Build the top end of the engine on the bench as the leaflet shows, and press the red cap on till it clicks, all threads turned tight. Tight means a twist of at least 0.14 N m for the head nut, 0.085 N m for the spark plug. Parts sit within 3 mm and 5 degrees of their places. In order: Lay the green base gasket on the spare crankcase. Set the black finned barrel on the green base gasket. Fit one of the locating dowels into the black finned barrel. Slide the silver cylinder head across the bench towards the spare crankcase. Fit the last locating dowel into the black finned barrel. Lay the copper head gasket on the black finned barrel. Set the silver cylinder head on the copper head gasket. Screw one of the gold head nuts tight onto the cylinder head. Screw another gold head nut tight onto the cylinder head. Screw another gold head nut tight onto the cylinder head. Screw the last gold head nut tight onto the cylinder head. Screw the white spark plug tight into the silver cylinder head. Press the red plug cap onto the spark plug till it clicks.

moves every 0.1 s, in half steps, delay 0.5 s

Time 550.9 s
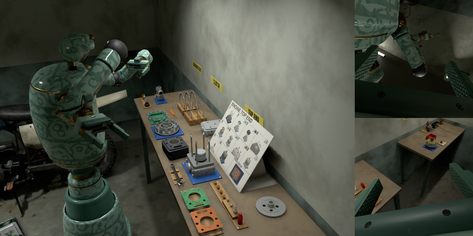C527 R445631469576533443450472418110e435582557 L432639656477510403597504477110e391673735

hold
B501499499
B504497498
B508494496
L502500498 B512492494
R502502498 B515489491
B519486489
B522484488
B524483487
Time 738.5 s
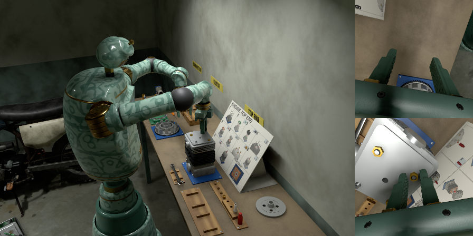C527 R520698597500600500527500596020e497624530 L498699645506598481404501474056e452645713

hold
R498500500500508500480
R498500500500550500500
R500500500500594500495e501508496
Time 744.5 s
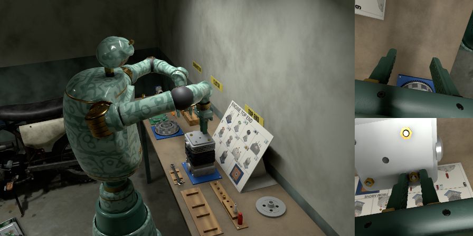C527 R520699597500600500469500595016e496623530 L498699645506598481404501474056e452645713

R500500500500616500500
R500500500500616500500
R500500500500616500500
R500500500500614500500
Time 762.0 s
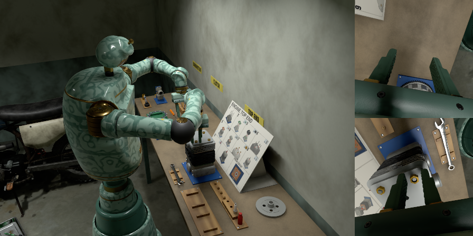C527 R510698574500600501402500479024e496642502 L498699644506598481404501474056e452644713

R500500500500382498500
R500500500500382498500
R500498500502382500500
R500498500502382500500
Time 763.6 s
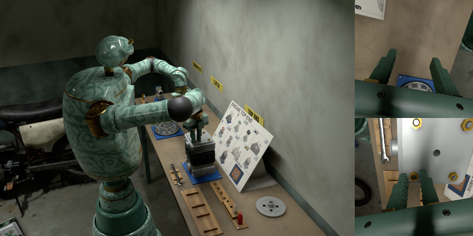C527 R510698574500600500579500561020e495622505 L498699645506598481404501474056e452644713

R498498500502432500500
hold
R500498498500498500500
R500500500
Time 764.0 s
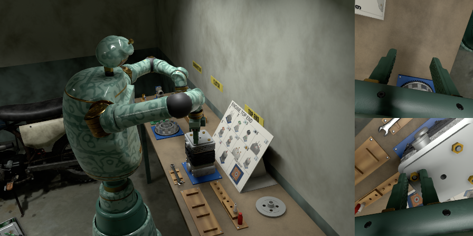C527 R510698574499600500490500599020e494619506 L498699645506598481404501474056e452644713

R500500500500508500480
R498500500500550500500
R500500498498596500495
R500500498498614500500
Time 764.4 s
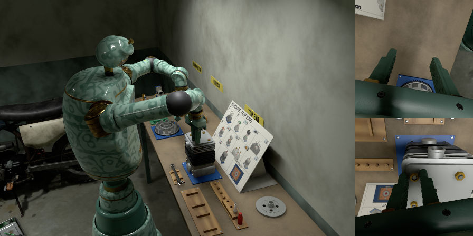C527 R510698574499600501451499587020e494618506 L498699645506598481404501474056e452644713

R500500498498618500500
R500500498500618500500
R500500498500618500500
R500500498500618500500e503518495
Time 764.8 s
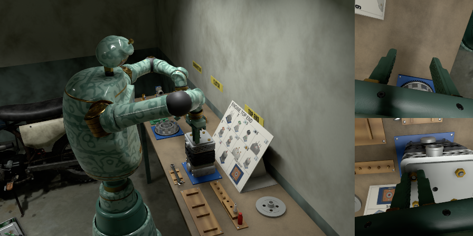C527 R510698574500600501465499594012e494618506 L498699645506598481404501473056e452644713

R500500498500618500500
R500500498500618502500
R500500498500618502500
R500500498498616500500
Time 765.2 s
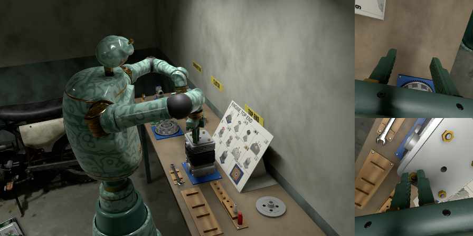C527 R510698574500600501550500586012e495621506 L498699645506598481404501473056e452644713

R500500498498618500500
R500500498498618500500
R500500498500618500500
R500500498500618500500
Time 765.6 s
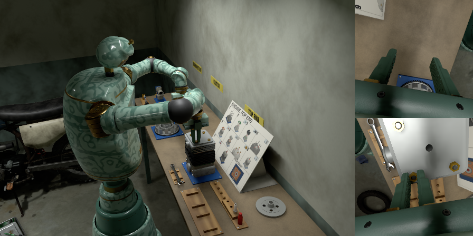C527 R510698574500600501599500514012e495624504 L498699645506598481404501474056e452645713

R500500498500618500500
R500500498500618502500
R499500496498618502500e501530496
R499500496498618500500
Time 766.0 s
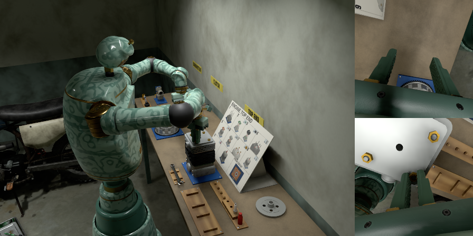C527 R510698574500600500573500432012e496628504 L498699645506598481404501473056e452645713

R499500496498618500500
R499500496498616500500
R499500496498618500500
R499500496500618500500
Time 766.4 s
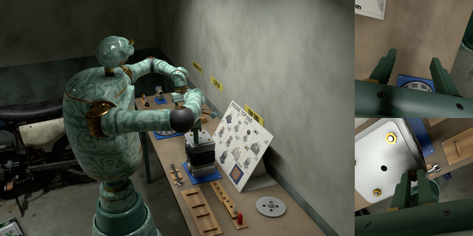C527 R510698574500600501481501402012e496635502 L498699645506598481404501473056e452645713

R499500496500602500512
R499500496500518500500
R499500496500428500500
R500500500500388500500
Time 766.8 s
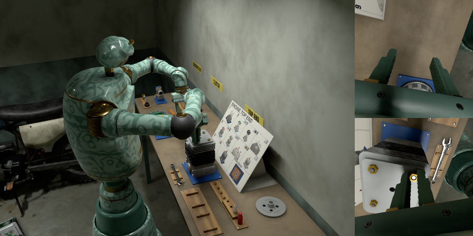C527 R510698574500600501411500454012e496641502 L498699645506598481404501473056e452645713

R498500502500382500500
R498498500500382500500
R500498498500382500500
R500498500500382500500
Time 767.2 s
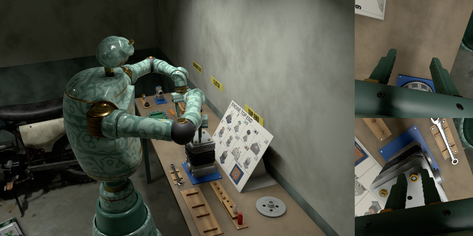C527 R510698574500600501400500499024e496643501 L498699645506598481404501474056e452645713

R498498500502382500500
R498498500502382500500
R500498500502384498500
R500498500502384498500
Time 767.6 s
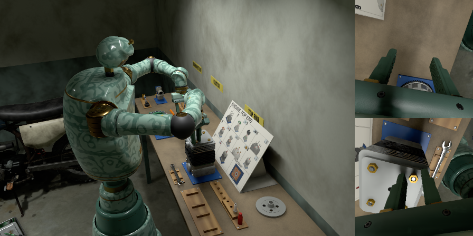C527 R510698574499600500446500416024e496635502 L498699645506598481404501474056e452645713

R500500500500382500500
R498500500500382500500
R500498500502382500500
R498498500500382500500
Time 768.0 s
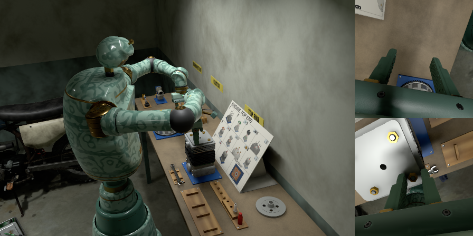C527 R510698574499600501532501405024e496630503 L498699645506598481404501474056e452645713

R500498500500382498496
R500500500502382500500
R498498498502382500500
R500498498500384500500
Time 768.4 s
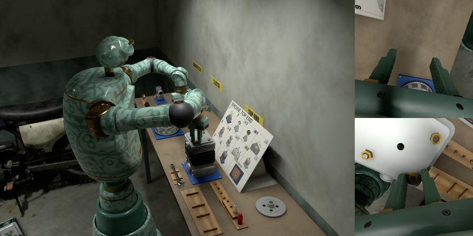C527 R510698574500600500589501455024e496627504 L498699645506598481404501474056e452645713

R500498500500382500500
R500500500500382500500
R498500500500382500500
R498498500502382498500
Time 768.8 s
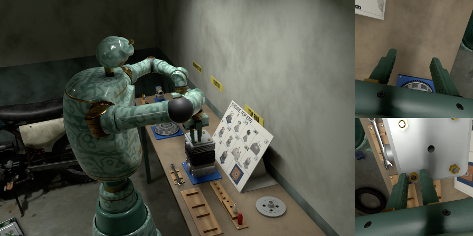C527 R510698574500600501591500542020e495623505 L498699645506598481404501474056e452645713

R498498500502390500500
R500500500500432500500
R500500500
hold
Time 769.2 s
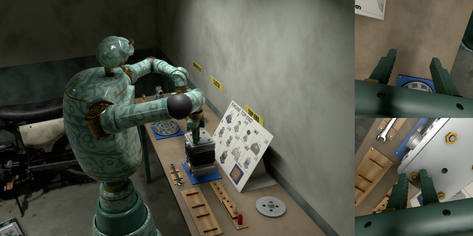C527 R510698574499600500523500597020e495620506 L498699645506598481404501474056e452645713

hold
R498498498500550500480
R500500498500600500487
R500500500500616500500
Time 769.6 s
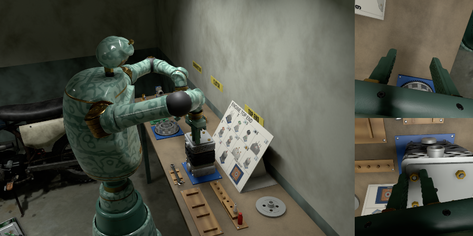C527 R510698574500600501452499588020e494618507 L498699645506598481404501474056e452645713

R500500498500618500500
R500500498500618502500
R500500498498618502495
R500500498498618500500
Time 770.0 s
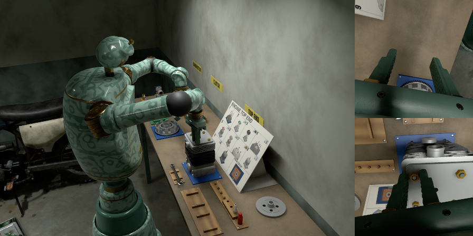C527 R510698574500600501465499593019e494618506 L498699645506598481404501474056e452645713

R500500498498618500500
R500500498500618500500
R499500496500618500500
R499500496500618500500
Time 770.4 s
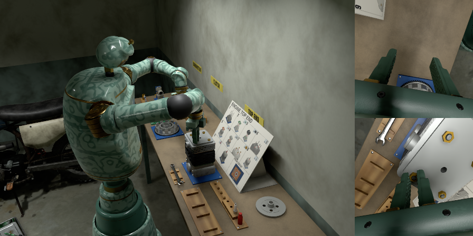C527 R510698574500600501560500580012e495622505 L498699645506598481404501473056e452645713

R499500496498618500500
R499500496498618502500
R499500496500618502500
R499500496500618500500e503530493
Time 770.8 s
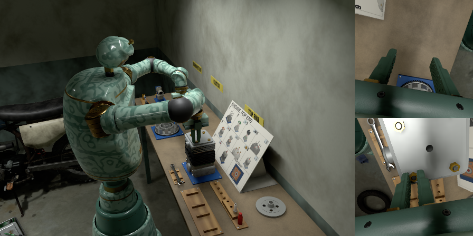C527 R510698574500600501599500515012e495624505 L498699645506598481404501474056e452645713

R499500496498618500500
R499500496498618502500
R499502496498618502500
R499502496498618500500
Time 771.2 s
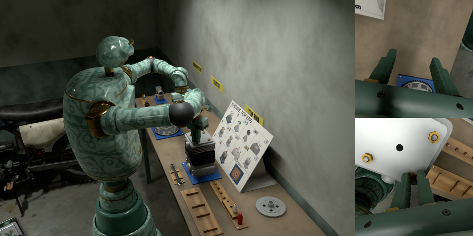C527 R510698574500600501573501432012e496628504 L498699645506598481404501473056e452645713

R499502496498618500500
R499502496498618500500
R499502496498618500500
R499502496500618500500
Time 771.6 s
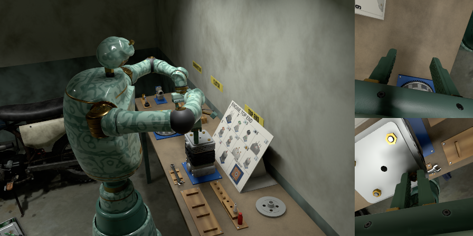C527 R510698574500600501492501400012e496633502 L498699645506598481404501474056e452645713

R499502496500602500512
R499502496500518502500
R500500498500428502500
R498498500500390500500
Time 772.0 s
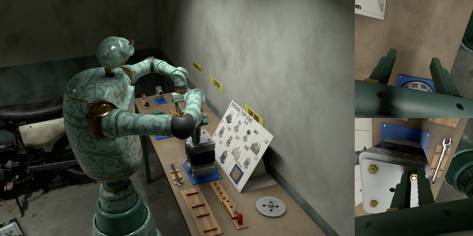C527 R510698574500600501417500444012e496639502 L498699645506598481404501473056e452645713

R498498502500382498500
R498498500500382500500
R498498500500382500500
R500498500502382500500
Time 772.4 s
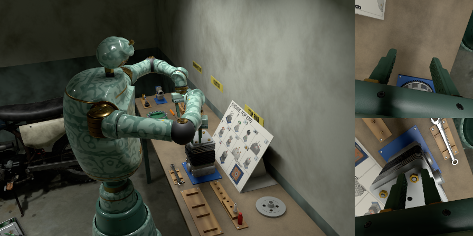C527 R510699574500600501400500499024e496643501 L498699645506598481404501474056e452645713

R500498500502382500500
R500500500500382500500
R498500500500382500500
R498498500502384500500
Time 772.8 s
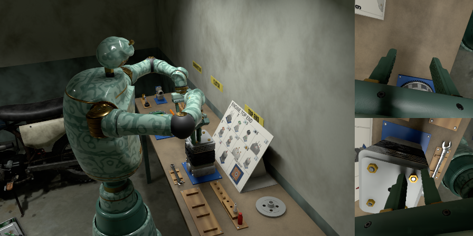C527 R510699574500600500436500423024e496637502 L498699645506598481404501474056e452645713

R500498500502384500500
R500500498502382500500
R500498500502382498500
R498498500500382498500
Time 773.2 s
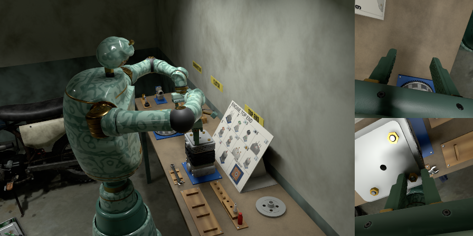C527 R510699574499600500532500405024e496630503 L498699645506598481404501474056e452645713

R498498500500382500496
R500500500500382500500
R500498500500382500500
R498498498500382500500
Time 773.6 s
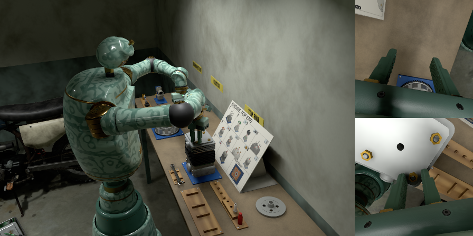C527 R510699574499600501589501455024e496627504 L498699645506598481404501474056e452645713

R498498500502382500500
R500500500502382500500
R500500500500382500500
R500498500500382500500
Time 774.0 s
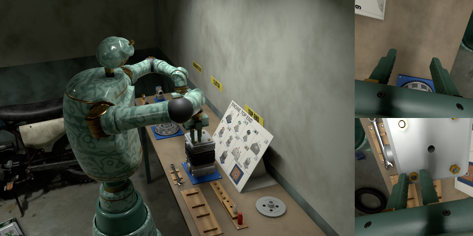C527 R510699574500600500591500542020e495623505 L498699645506598481404501474056e452645713

R498498500500392500500
R498500500500432498500
hold
hold
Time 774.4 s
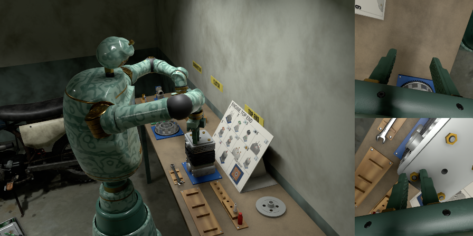C527 R510699574500600501512499599020e495620506 L498699645506598481404501474056e452645713

R500498498
R500498498500508500480
R500500500500550502500
R500500500500594502492
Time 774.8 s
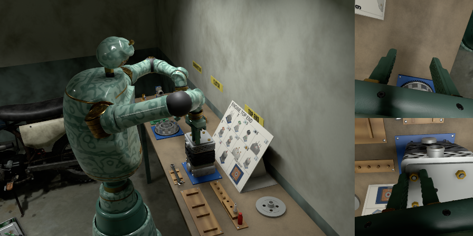C527 R510699574500600500451500587020e494618507 L498699645506598481404501474056e452645713

R500500498500614500500
R500500498500618500500
R500500498500618500495
R500500498498618500500
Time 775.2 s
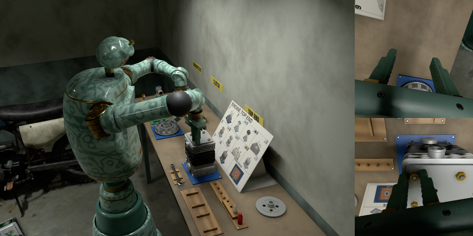C527 R510698574500600500453500588016e494618507 L498699645506598481404501474056e452645713

R500500498498618500500
R500500498500618500500
R500500498500618500500
R500500498500618500500
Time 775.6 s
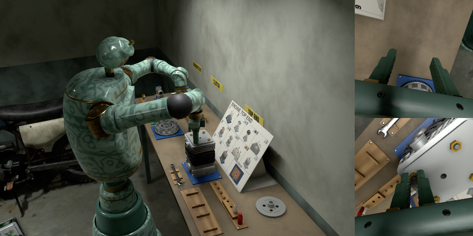C527 R510698574500600501540499592012e495621505 L498699645506598481404501473056e452645713

R499500496500618502500
R499500496500618502500
R499500496498618500500
R499500496498618500500
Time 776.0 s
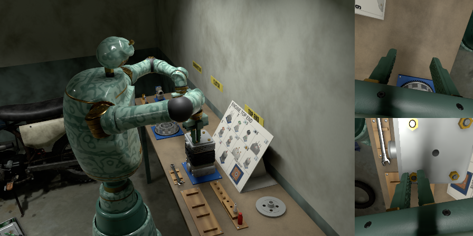C527 R510698574500600501597500526012e495624505 L498699645506598481404501474056e452645713

R499500496498618502500
R499500496498618502500
R499500496498620500500
R499500496498618500500
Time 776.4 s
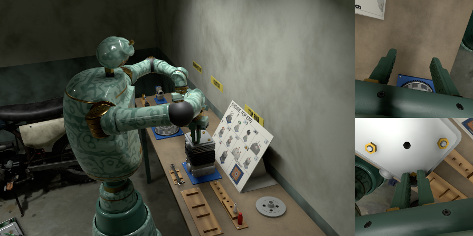C527 R510699574500600501587501450012e496627503 L498699645506598481404501473056e452645713

R499502496498618500500
R499502496498618500500
R499502496500618500500
R499502496500618500500e499536496
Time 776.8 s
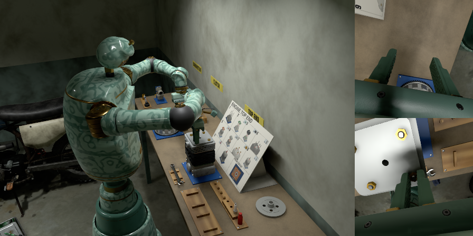C527 R510699574499600501515501401012e496631503 L498699645506598481404501473056e452645713

R499502496498618502500
R499502496498602502512
R499502496500518500500
R500500498500428500500
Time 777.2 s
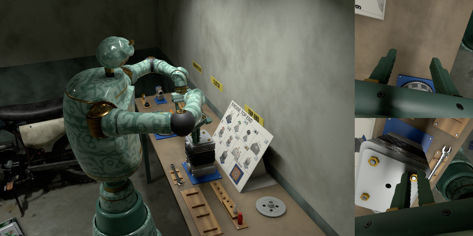C527 R510699574500600501424500435012e496638502 L498699645506598481404501473056e452645713

R498498500500390500500
R498498502500382500500
R498498502502382500500
R500498500502382500500
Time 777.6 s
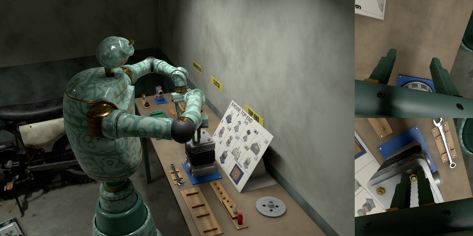C527 R510699574500600500400500504017e496643502 L498699645506598481404501473056e452645713

R500498498500382500500
R500498500500382500500
R498500500502382500500
R498500500502382500500
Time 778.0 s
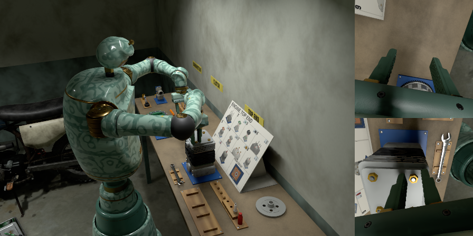C527 R510699574500600500421500439024e496638502 L498699645506598481404501474056e452645713

R500498498502382498500
R500498500502384498500
R498498500500382500500
R500498500500382500500
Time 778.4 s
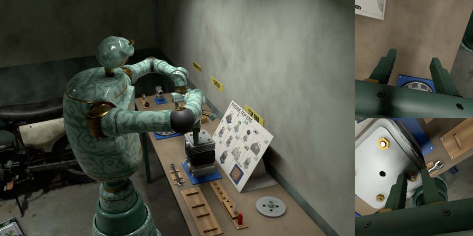C527 R510699574499600500510500400024e496631503 L498699645506598481404501474056e452645713

R500498500500382500500
R498500500500382500496
R498500500502382500500
R500498500502382500500
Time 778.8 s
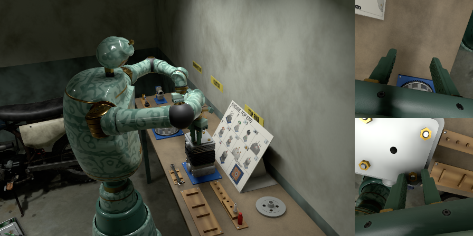C527 R510699574500600501577501436024e496628503 L498699645506598481404501474056e452645713

R500498500500382500500
R500500500500384498500
R498500500502382500500
R498498500500382500500
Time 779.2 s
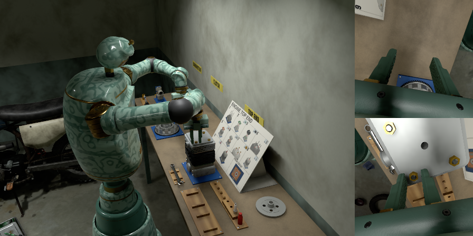C527 R510699574500600500598500521020e495624505 L498699645506598481404501474056e452645713

R500498498500382498500
R500498500500390500500
R500500500500432500500
R500500500500478500500
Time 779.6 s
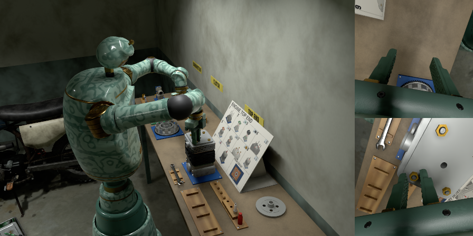C527 R510699574500600500545500589020e495621506 L498699645506598481404501474056e452645713

hold
R498498498500500500500
hold
R500500500500508500480
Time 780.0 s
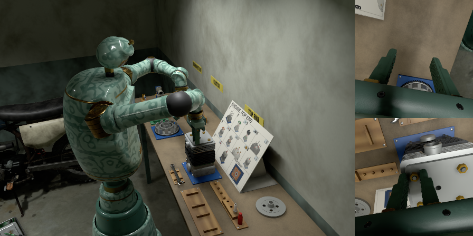C527 R510699574500600500460500592020e494618507 L498699645506598481404501474056e452645713

R500500500500550500500
R500500498500594500495
R500500498500612500500
R500500498500616500495
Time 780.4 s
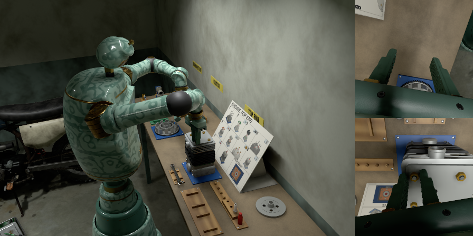C527 R510699574500600500450499587020e494618507 L498699645506598481404501474056e452645713

R500500498500616502500
R500500498498616502500
R500500498498616500500
R500500498498616500500
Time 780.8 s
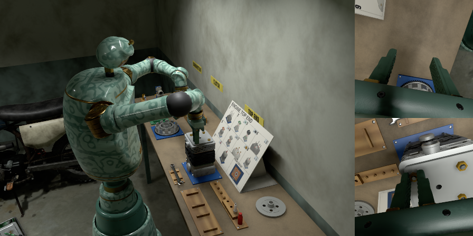C527 R510699574500600501485499599012e495619506 L498699645506598481404501473056e452645713

R500500498500616500500
R500500498500616500500
R500500498500614500500
R499500496498614500500
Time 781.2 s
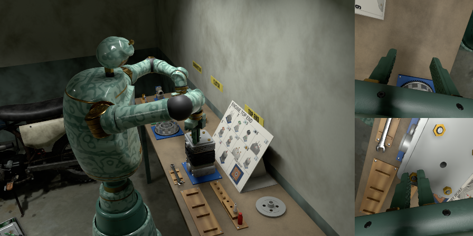C527 R510699574499600501567500574012e495622506 L498699645506598481404501473056e452645713

R499500496498616500500
R499500496500616500500
R499500496500616500500
R499500496498616502500
